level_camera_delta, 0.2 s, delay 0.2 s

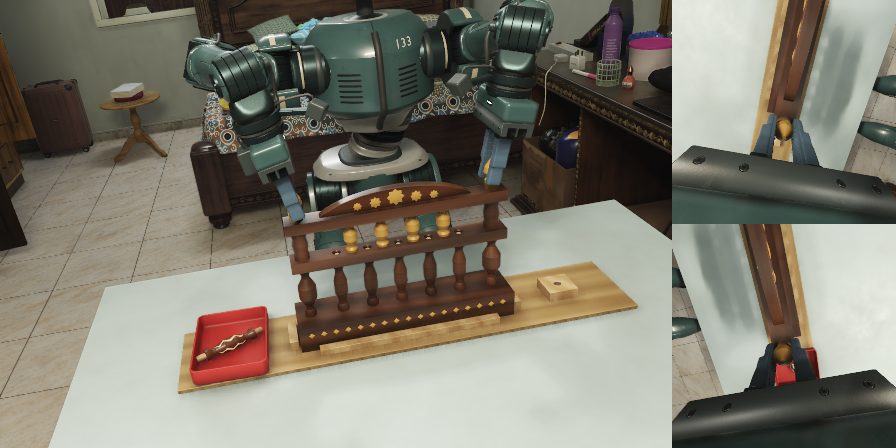R -104 379 816, 22 98 3, 15 0 -99, 22. L 192 374 859, -21 98 -3, -14 0 99, 21. Base. Camera 623, -5 45 89, 99 11 0

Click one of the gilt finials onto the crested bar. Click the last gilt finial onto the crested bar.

R499499501499500500520 L500499501500500500521 B500500500
